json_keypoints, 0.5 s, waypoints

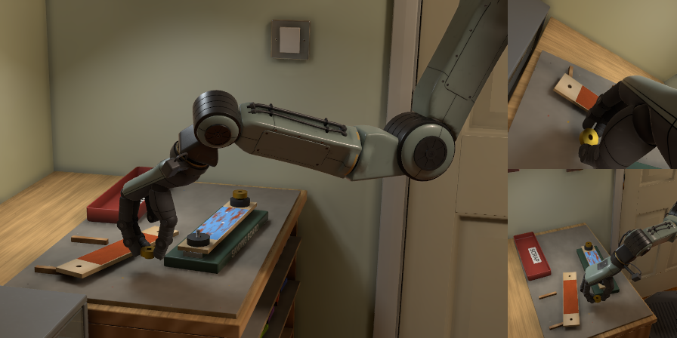R 575 357 910, 0 0 -100, 100 -10 0, 20, tips 19 37 148, 31 76 149, 8 76 149, -14 51 68. Camera -190 1415 1407, 46 -85 -27, -88 -48 2
{"arm": {"points": [574.9, 357.1, 1030.5, 554.5, 358.7, 910.5, 594.5, 354.7, 910.4], "thumb": [19.1, 36.7, 147.7], "index": [30.5, 75.6, 149.0], "middle": [7.8, 76.4, 149.4], "ring": [-13.5, 51.5, 67.7]}}

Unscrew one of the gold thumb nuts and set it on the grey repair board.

{"arm": {"points": [577.0, 361.5, 998.7, 557.4, 364.8, 878.7, 595.7, 357.6, 878.6], "thumb": [19.6, 36.0, 147.8], "ring": [-13.5, 50.7, 68.2]}}
